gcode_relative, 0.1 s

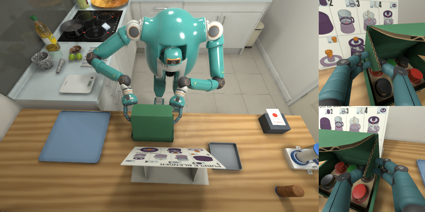R 521 -211 148, 87 29 -40, 32 -95 1, 2, tips 0 -8 144, 12 15 148, -12 8 143. L 521 0 146, 87 -29 -40, -32 -95 0, 2, tips 0 8 143, 12 -14 149, -12 -8 145. Base. Camera 889 -41 882, -53 -3 -85, -4 100 -1

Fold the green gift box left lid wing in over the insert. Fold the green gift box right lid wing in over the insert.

T1 G91 G1 X-4.2 Y-0.9 Z-6.4 A0.3 B-0.1 C2.0 S0.0
T1 M100 (middle) 0.0 1.0 0.4
T2 G91 G1 X-4.1 Y1.7 Z-6.8 A-0.1 B0.5 C-2.1 S0.0
